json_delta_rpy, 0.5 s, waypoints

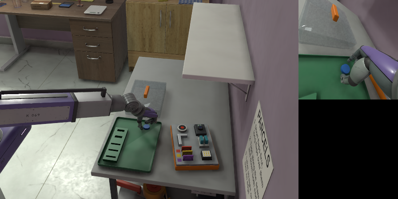R 580 439 22, 0 0 -100, 65 76 0, 26, tips 15 16 122, 15 78 123, 6 36 87, -9 32 78, -18 32 70. Base. Camera 752 -658 997, -12 80 -59, 99 15 0

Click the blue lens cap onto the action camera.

{"arm": {"position": {"x": 0.0, "y": 0.0, "z": -4.0}, "grip": 0.19, "thumb": {"thumb_x": 0.1, "thumb_y": 4.0, "thumb_z": 0.0}, "index": {"index_x": 0.1, "index_y": -9.7, "index_z": 0.0}, "middle": {"middle_x": -0.1, "middle_y": 0.1, "middle_z": 0.2}, "ring": {"ring_x": 0.0, "ring_y": -0.2, "ring_z": -1.0}, "little": {"little_x": 0.4, "little_y": -0.1, "little_z": 0.0}}, "base": {"forward": 0.0, "left": -0.6, "turn_left": 0.0}}
